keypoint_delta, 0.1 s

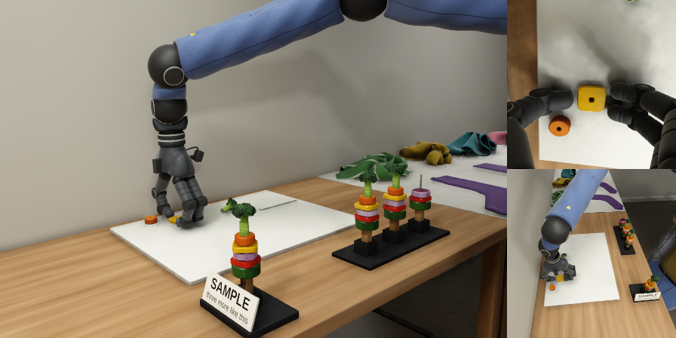R -188 336 1006, 0 100 1, 69 1 -73, 42, tips 0 -33 159, 15 32 160, -15 32 160. Camera 349, -1 21 98, 100 4 0

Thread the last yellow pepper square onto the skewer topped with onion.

R501504500497499503503500496t500500500i500500500m500500500
